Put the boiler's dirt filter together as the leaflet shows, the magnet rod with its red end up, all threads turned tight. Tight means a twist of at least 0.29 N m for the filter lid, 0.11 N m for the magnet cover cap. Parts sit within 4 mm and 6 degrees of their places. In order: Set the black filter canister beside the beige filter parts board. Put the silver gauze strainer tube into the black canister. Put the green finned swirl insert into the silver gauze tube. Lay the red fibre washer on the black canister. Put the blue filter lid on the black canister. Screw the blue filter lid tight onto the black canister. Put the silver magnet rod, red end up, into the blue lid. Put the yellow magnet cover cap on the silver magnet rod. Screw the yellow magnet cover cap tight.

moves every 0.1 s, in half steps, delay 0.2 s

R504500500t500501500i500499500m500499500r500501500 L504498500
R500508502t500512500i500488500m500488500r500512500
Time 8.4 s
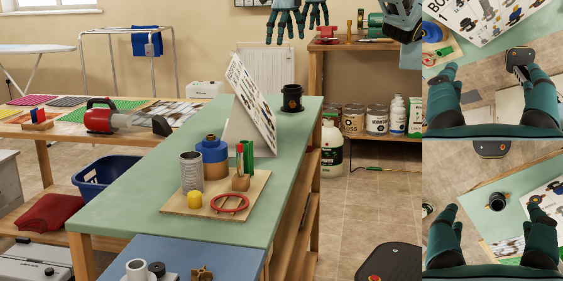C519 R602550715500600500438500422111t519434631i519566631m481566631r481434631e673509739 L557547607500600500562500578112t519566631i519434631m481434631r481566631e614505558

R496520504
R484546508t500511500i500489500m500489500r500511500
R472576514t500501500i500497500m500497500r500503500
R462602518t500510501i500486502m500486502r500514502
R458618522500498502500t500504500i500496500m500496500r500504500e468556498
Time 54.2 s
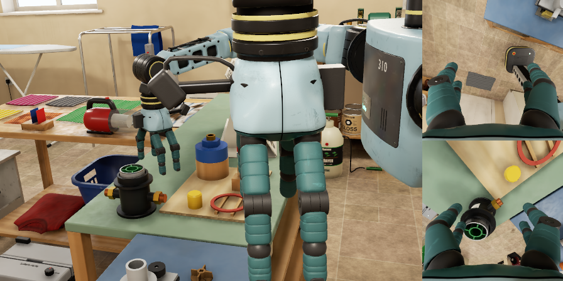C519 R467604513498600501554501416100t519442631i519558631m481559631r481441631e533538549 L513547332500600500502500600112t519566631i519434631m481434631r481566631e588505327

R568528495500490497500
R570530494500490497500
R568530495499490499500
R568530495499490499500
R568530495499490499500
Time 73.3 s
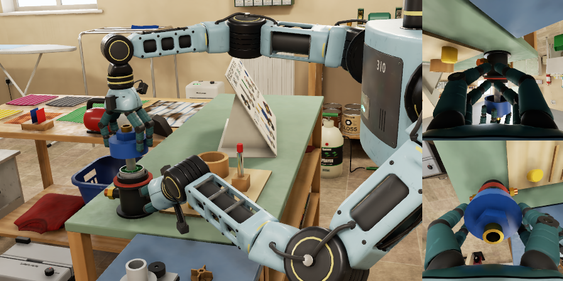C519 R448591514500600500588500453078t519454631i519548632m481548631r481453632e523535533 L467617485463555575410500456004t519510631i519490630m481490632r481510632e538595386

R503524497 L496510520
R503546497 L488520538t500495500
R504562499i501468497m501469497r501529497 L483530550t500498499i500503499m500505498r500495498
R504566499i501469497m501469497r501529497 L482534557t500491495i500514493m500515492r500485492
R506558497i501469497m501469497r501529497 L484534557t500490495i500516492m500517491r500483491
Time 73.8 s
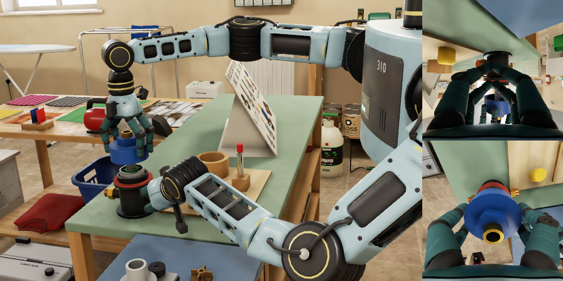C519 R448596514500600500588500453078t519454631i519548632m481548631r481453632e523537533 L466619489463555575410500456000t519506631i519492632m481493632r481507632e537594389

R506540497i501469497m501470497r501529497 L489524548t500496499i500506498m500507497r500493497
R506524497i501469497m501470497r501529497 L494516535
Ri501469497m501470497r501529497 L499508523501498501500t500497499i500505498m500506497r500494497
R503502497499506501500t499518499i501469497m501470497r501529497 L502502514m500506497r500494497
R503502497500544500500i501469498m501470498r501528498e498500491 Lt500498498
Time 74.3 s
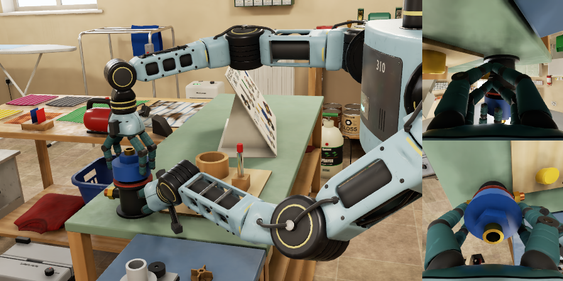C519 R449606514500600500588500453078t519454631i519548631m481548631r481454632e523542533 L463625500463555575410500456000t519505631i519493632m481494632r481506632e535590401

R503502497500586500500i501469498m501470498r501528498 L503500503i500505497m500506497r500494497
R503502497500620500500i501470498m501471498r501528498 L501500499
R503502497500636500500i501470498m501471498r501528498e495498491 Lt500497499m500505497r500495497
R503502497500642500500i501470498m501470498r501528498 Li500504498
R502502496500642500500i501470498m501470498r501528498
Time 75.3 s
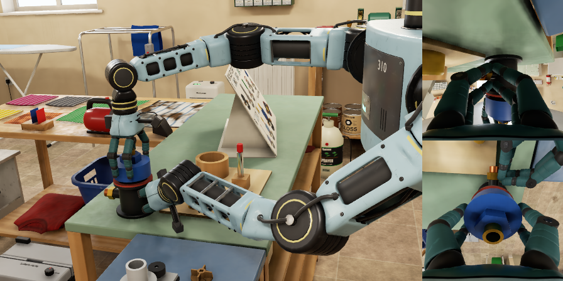C519 R449606514500600500464500407078t519453631i519548632m481547632r481453632e523541532 L463625501462554575411500455000t519506630i519493631m481494631r481506631e535589403

R501502499500644500500i502469498m502470498r502529498 Lm500504498
R501502499499644499500i502469498m502470498r502530497e499498493 Lr500496498
R501502499499642499500t499520499i502469497m502470497r502530496 Li500504498
R501502499500642500500i502469497m502469497r502531496
R501502499500642500500i502469497m502469497r502531496
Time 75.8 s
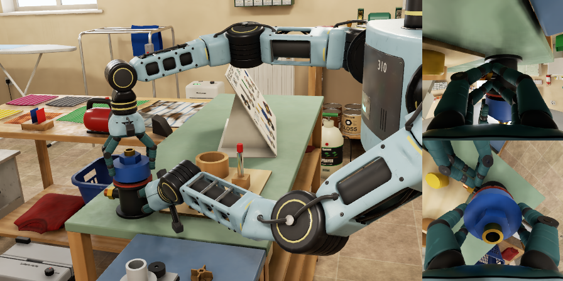C519 R449606514500600500402500480078t519453631i519548632m481547632r481453632e522540532 L463625501462554575411500455000t519506630i519493631m481494631r481506631e535589403

R501502499500644500500i502469497m502470497r502530497e502496496
R501502499500644500500t500519499i502469497m502470497r502530497
R503502500500644500500i502470498m502470498r502529498
R503502500500644500500i502470498m502471498r502529498e497496494
R503502500499644501500i502470498m502471498r502529498
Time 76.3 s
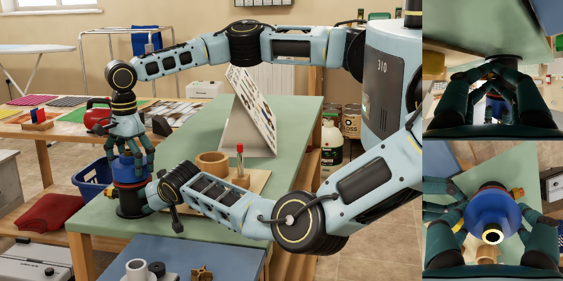C519 R449606514500600500430500571078t519453631i519548632m481547632r481453632e522539532 L463625501462554575411500455000t519506630i519493631m481494631r481507631e535589403

R503502500499644501500i502470498m502471498r502529498 Lr500496498
R503502500499644501500i502470498m502471498r502529498e496496496
R503502500499642499500i502470498m502471498r502529498 Li500503498
R503502500499642499500i502470497m502471497r502529497 Lm500503498
R503502500500636500500i502470497m502471497r502529497 Lt500499499
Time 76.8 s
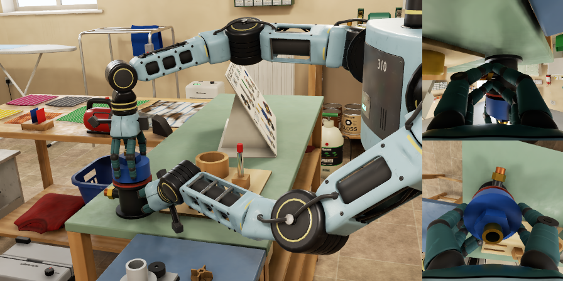C519 R449607514500600500522500598078t519453631i519548632m481547632r481453632e522538532 L463625501462554575411500455000t519506630i519493631m481494631r481507631e535589403

R503502500500600500500i502470498m502471498r502529498
Ri502470498m502471498r502529498
Ri502470498m502471498r502529498
Ri502470498m502471498r502529498
Ri502470498m502471498r502529498 Lr500497498
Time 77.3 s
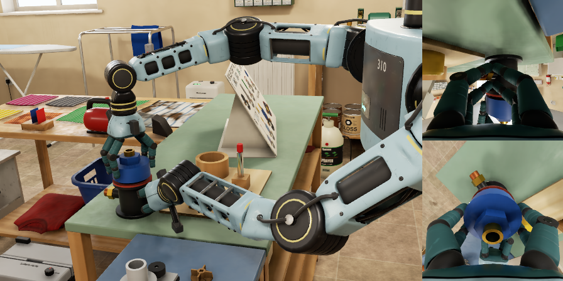C519 R448607514500600500580500559078t519453631i519548632m481547632r481453632e522538531 L463625501462554575411500455000t519506630i519493630m481493630r481506630e535589403

Ri502470498m502471498r502529498
Rt499510500i501485500m501485500r501515500 Lt500498500
Rt500501500i500501500m500501500r500501500 Li500504499r500497499
Rt500498500i500502500m500502500r500498500
Rt500496500i500504500m500504500r500496500 Lt500498499
R504502499500478500500t500493500i500506500m500506500r500494500e500498494
R504500499500434500500t500493500m500506500r500493500
R503498497500392503500t500496500i500503500m500503500r500495500
R503496497501368501500t500499501r500499500
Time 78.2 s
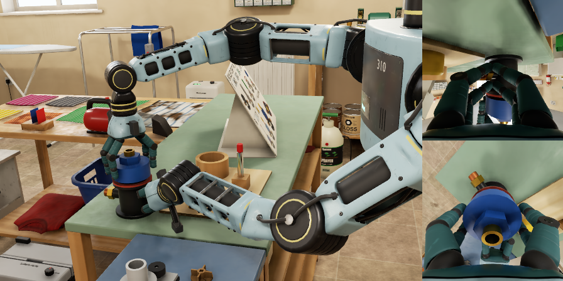C519 R449607514500600500580500560087t519448631i519552632m481551632r481448631e522538531 L463625501462554575411500455000t519506630i519493630m481494630r481507630e535589403

R503498497501358501500t500501500e496506496
R503498497500356500500
R503498497500354500500
R503498497500354500500
R504498499500354500500e497504494
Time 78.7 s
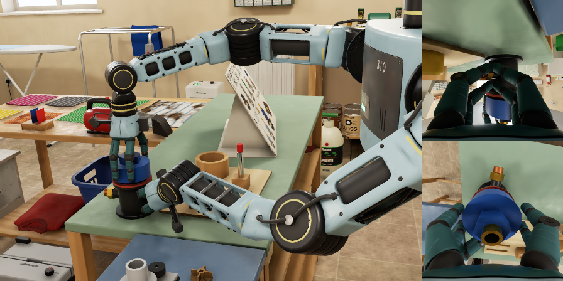C519 R449607514500600500507500600093t519445631i519555632m481554632r481445631e522538532 L463625501462554575411500455000t519506630i519493630m481494630r481507630e535589403

R504498499500356500500
R504498499500356500500
R504498499500354500500
R503498500500354500500
R501498499499354501500e497506494
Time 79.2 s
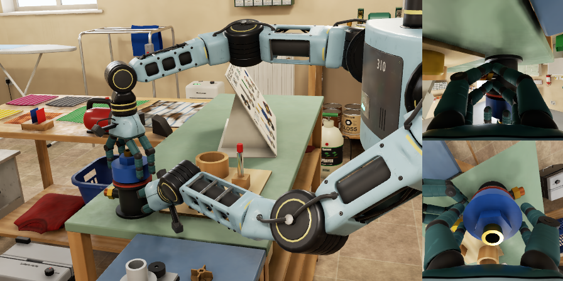C519 R449607514500600500419500559093t519445631i519555632m481554632r481445631e522539532 L463625501462554575411500455000t519506630i519493630m481494630r481507630e535589403

R503498497500354500500
R503498497500354500500
R503498497501354501500
R503498497500356500500e499504493
R504500499500356500500
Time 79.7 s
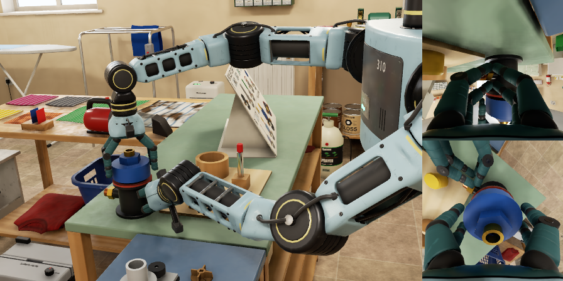C519 R448607514500600500408500461093t519445631i519555632m481554632r481445631e522540532 L463625501462554575411500455000t519506630i519493630m481494630r481507630e535589403

R503498497500354500500
R503498497501354501500
R503498497501354501500
R504498499501354501500e499502496 Le496498504
R504498499500354500500
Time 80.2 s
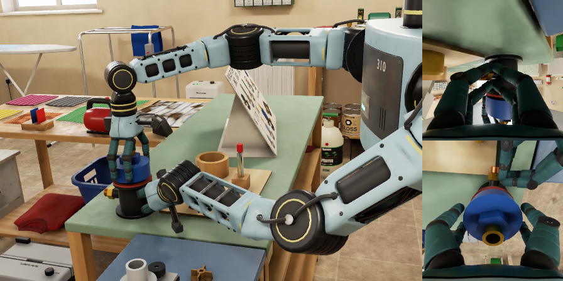C519 R449607514500600500485500401093t519445631i519555632m481554632r481445631e522541532 L463625501462554575411500455000t519506630i519493630m481494630r481507630e535589403

R503498497500354500500
R503498497500354500500
R503498497501354501500e497504497
R504498499501356501500
R504498499501380501500
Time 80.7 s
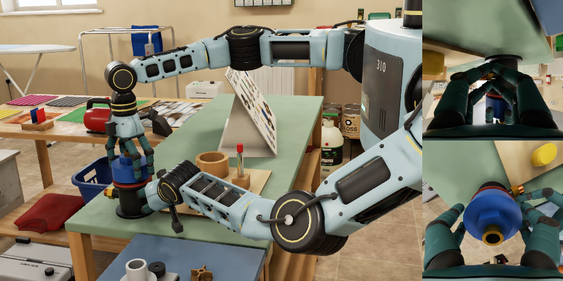C519 R449607514500600500576500435093t519445631i519555632m481554632r481445631e523542532 L463625501462554575411500455000t519506630i519493630m481494630r481507630e535589403

R503498497500422500500
hold
Li500503499
hold
hold
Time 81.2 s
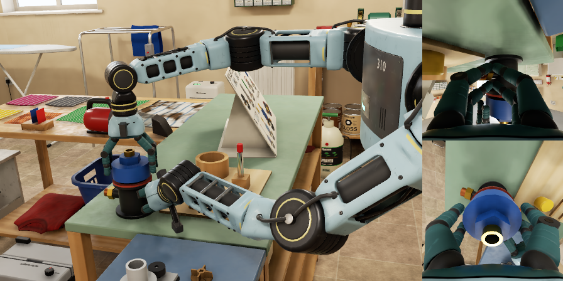C519 R449607514500600500600500503093t519445631i519555632m481554632r481445631e523543533 L463625501462554575411500455000t519506630i519493630m481494630r481507630e535589403

Rt500506500i500495499m500496499r500505499
Ri500490499m500491499r500510499
Rm500496500r500504500
R504498499500508500500t500505500i500495500m500495500r500505500
R504498499500546500500t500505501i500493501m500493501r500508501
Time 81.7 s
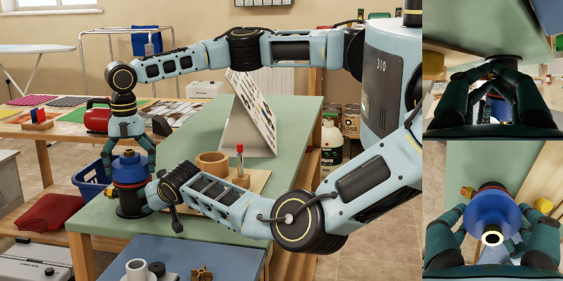C519 R448607514500600500600500505082t519450631i519549631m481549631r481451631e523543533 L463625501462554575411500455000t519506630i519493631m481494630r481507630e535589403

R503498497500590500500t500514500i500480500m500478499r500522499e496496496
R503498497500624500500t500522499i500466496m500466496r500535496
R503498497500638500500t500524498i500464495m500464495r500537495
R503498497500644500500t500521499i500468496m500467496r500533496e496496493 Le499500501
R503498497500646500500t499517500i500472498m500472498r500528498
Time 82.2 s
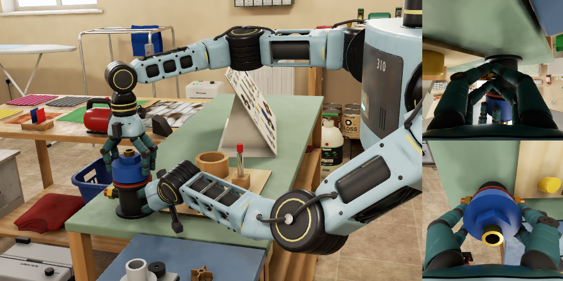C519 R449607514500600500591500458076t519454631i519546631m481547631r481453631e523542533 L463625501462554575411500455000t519506630i519493631m481494630r481507630e535589403

R503498497500646500500t499514500i500476499m500476499r500524499
R504498499500646500500t499512500i500479499m500479499r500521499
R504498499500646500500t500512500i500480499m500480499r500520499e496498493
R503498500500646500500t500511500
R501498499499646499500i500481500m500480500
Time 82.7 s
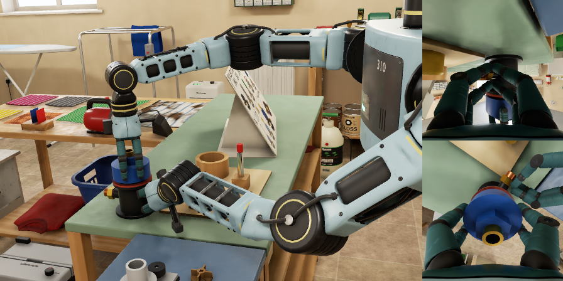C519 R449607514500600500512500401077t519454631i519547631m481547631r481453631e523542533 L463625501462554575411500455000t519506630i519493631m481494630r481507630e535589403

R503498500499646499500m500481500r500519500e495498488
R504498499500646500500
R504498499500646500500i500479499m500479499r500520499
R504498499500648500500e496496493
R504498499500648500500 Li500504499
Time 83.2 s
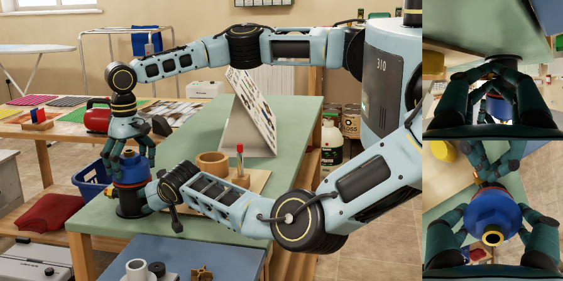C519 R448607514500600500421500438077t519454631i519547631m481548631r481453631e522541532 L463625501462554575411500455000t519506630i519493631m481494630r481507630e535589403

R504498499500646500500 Li500504498
R504498499500646500500
R504498499500646500500e495498491
R504498499500646500500
R504498499500646500500
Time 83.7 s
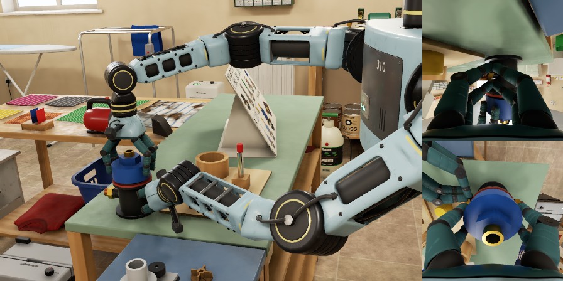C519 R448608514500600500407500536077t519454631i519547631m481547631r481453631e522540532 L463625501462554575411500455000t519506630i519493630m481494630r481507630e535589403

R504498499499646501500e495496494
R504498499499646501500
R504498499500646500500
R503498497499646499500
R503498497499646499500e498494489
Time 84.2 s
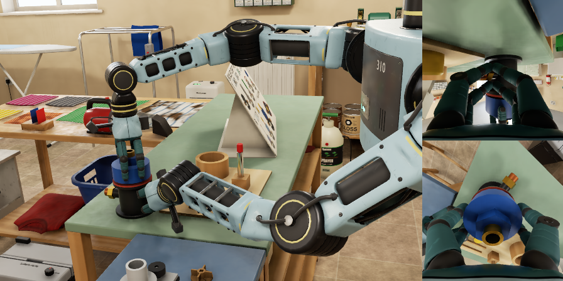C519 R448608514500600500482500598077t519454631i519547631m481547631r481453631e522539532 L463625501462554575411500455000t519506630i519493630m481494630r481507630e535589403

R504498496500646500500
R504498496500640500500i501480499
R504498496500602500500
hold
hold
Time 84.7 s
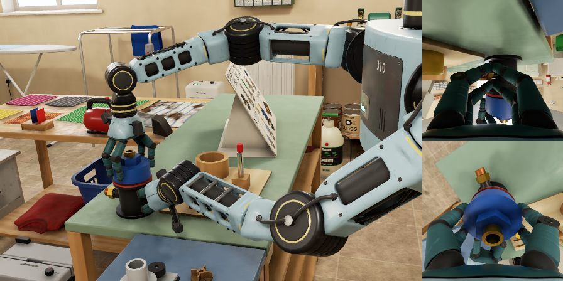C519 R448608514500600500573500568077t519454631i519547631m481547631r481453631e522538531 L463625501462554575411500455000t519506630i519493630m481494630r481507630e535589403

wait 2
Rt499511500i501481499m501480499r501519499
Rt499506500i500490500m500490500r500510500
Rt501500500i500499500m500499500r500501500
Rt500498500i500502500m500502500r500498500
Rt500496500i500504500m500504500r500496500
R503498497501478501500t499492500i500507500m500507500r500493500 Li500503499
R504498499501436501500i500507500
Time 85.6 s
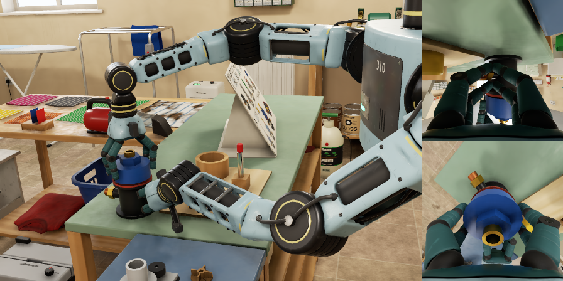C519 R449608514500600500583500555080t520452631i519549631m481549631r481452631e522538531 L463625501462554575411500455000t519506630i519493630m481494630r481507630e535589403

R503498500500396500500t500496500i500504500m500503500r500496500e497506494
R503498500500372500500i500501500
R503498497499364501500
R503498497499362501500t500501500
R503498497500362500500e497506494
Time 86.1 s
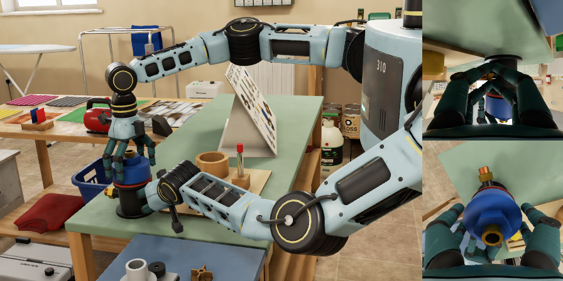C519 R449608514500600500550500587094t519445631i519555631m481555631r481445631e522538531 L463625501462554575411500455000t519506630i519493631m481494630r481507630e535589403

R503498497501360501500 Le498496504
R503498497501360501500e497504494
R504500499500360500500
R503498500500360500500 Lm500502499
R503498500500360500500
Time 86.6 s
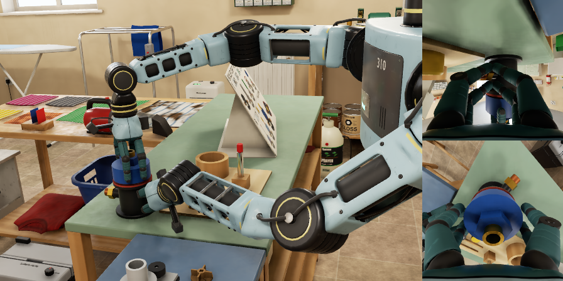C519 R449608514500600500457500590093t519446631i519555631m481555631r481445631e522539532 L463625501462554575411500455000t519506630i519493631m481494630r481507630e535589403

R504498499500360500500e497504494
R503498497500360500500
R503498497500360500500
R503498497500362500500
R503498497500362500500e500504494
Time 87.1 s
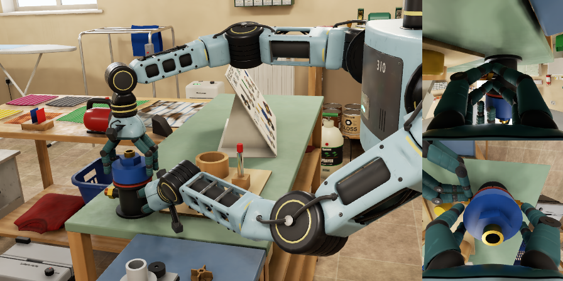C519 R449608514500600500401500514093t519446631i519555631m481555631r481445631e522540532 L463625501462554575411500455000t519506630i519493631m481494630r481507630e535589403

R504498499500360500500
R504498499501360501500
R504498499500360500500
R503498497500360500500e497506497
R501498499500360500500
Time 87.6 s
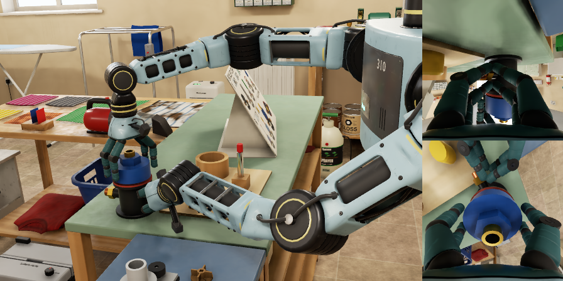C519 R449608514500600500433500426093t519446631i519555631m481555631r481445631e522541532 L463625501462554575411500455000t519506630i519493631m481494630r481507630e535589403

R503498497500360500500
R503498497501362501500e497504497
R503498497501362501500
R503498497501360501500
R503498497500384500500 Li500504498
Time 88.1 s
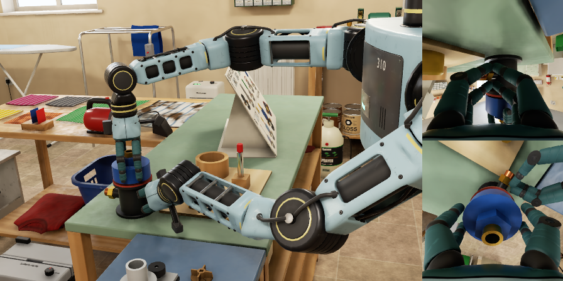C519 R449608514501600500524500403093t519446631i519555631m481555631r481445631e523542532 L463625501462554575411500455000t519506630i519493631m481494630r481507630e535589403

R503498497500424500500
Re496498496
hold
hold
hold
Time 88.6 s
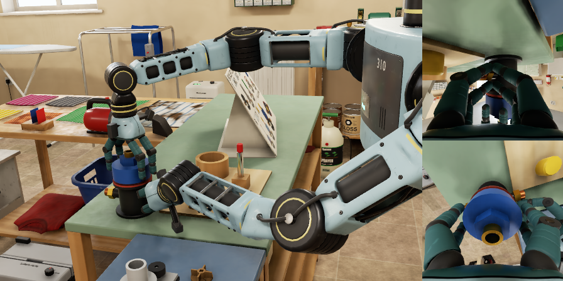C519 R448608514500600500582500442093t519446631i519555631m481555631r481445631e523543532 L463625501462554575411500455000t519506630i519493630m481494630r481507630e535589403

hold
Rt500506500i500495500m500495500r500505500
hold
Rt500506500i500495500m500495500r500505500
R504498499500508500500t500505500i500495500m500495500r500505500
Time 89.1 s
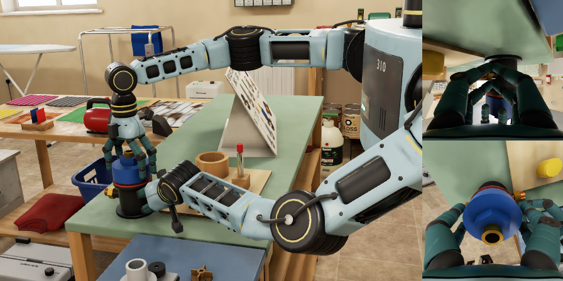C519 R448608514500600500582500443088t519449631i519553631m481553631r481447631e523542532 L463625501462554575411500455000t519506630i519493630m481494630r481507630e535589403

R504498499500544500500t500501500i500495500m500495500r500505500
R504498499500586500500t500503500i500497500m500497500r500503500
R503498497500618500500t500512501i500484501m500484501r500515501e497500494 Li500503499
R503498497500632500500t500521499i500471498m500471498r500529498
R503498497500638500500t500524498i500465496m500465496r500535496 Lm500503499
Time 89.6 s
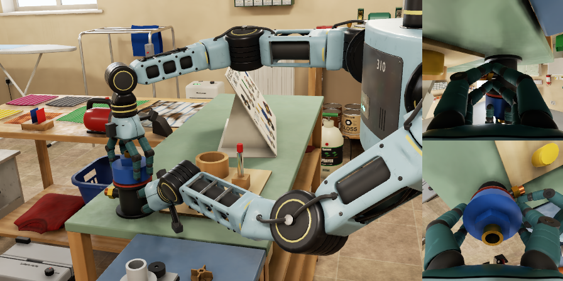C519 R449608514500600500564500423080t519452631i519548631m481548631r481452631e523542533 L463625501462554575411500455000t519506630i519493630m481494630r481507630e535589403

R503500497500640500500t499522499i500468497m500468497r500532497e496496493 Le498498504
R503500497500640500500t499519499i500472497m500472497r500528497
R503500497500640500500t499516499i500475498m500475498r500524498
R503500497499640499500t499515500i500478499m500478499r500521499
R503500497499640499500t499514500i500480499m500480499r500519499e496498493 Le498500504
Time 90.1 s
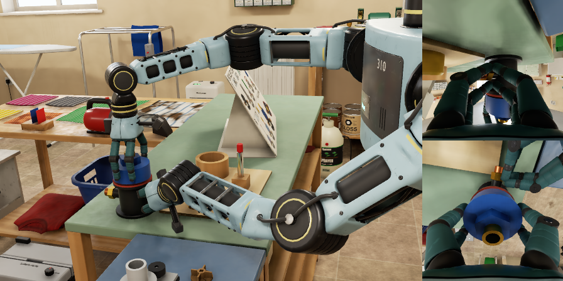C519 R449608514500600500473500404076t519454631i519547631m481547631r481454631e523541532 L463625501462554575411500455000t519506630i519493630m481494630r481507630e535589403

R503498497500638500500t500513500i500481499m500481499r500518499
R503498497500638500500i500481500m500481500r500518500
R503498497500638500500
R503498497500640500500e499496493 Lm500502499
R503500497500640500500
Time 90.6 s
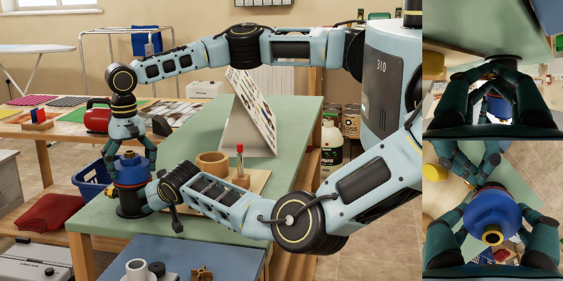C519 R449608514500600500405500468077t519453631i519547631m481547631r481453631e522541532 L463625501462554575411500455000t519506630i519493630m481494630r481507630e536589403

R503500497500640500500t499514500i500480499m500480499r500519499
R503498497500640500500
R503500497500640500500e500496494
R503500497500640500500
R503500497500640500500
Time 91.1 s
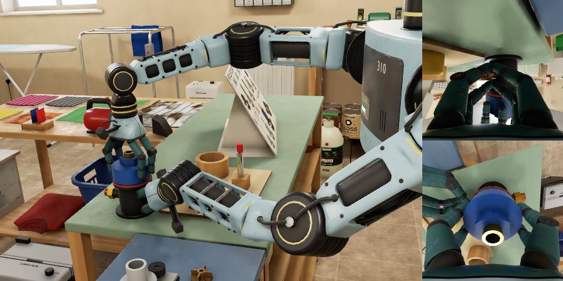C519 R449608514500600500421500561077t519454631i519547631m481547631r481453631e522540532 L463625501462554575411500455000t519506630i519493630m481494630r481507630e535590403

R503500497500638500500
R503500497499638501500e495496494
R504500499499638501500
R504498499499640501500
R504498499500640500500
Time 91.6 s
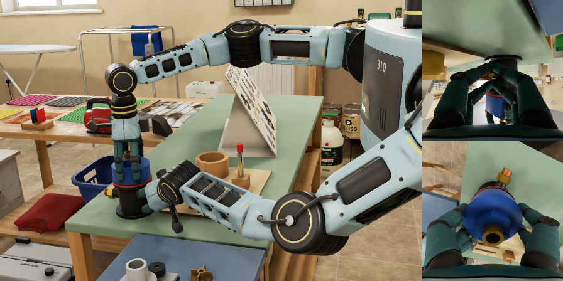C519 R449608514500600500506500600077t519454631i519547631m481547631r481454631e522539531 L463625501462554575411500455000t519506630i519493630m481494630r481507630e536589403

R504500499500632500500t500513500i500481500m500481500r500518500e496498493
R504498499500596500500 Li500504498
hold
R503498497499522501500
hold
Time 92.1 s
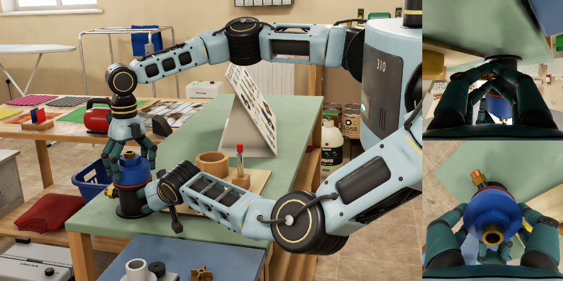C519 R449608514500600500580500560077t519454631i519547631m481547631r481453631e522538531 L463625501462554575411500455000t519506630i519493630m481494630r481507630e536589403

Ri500480499m500480499r500519499
R503498497500500500500
hold
Lr500497498
hold
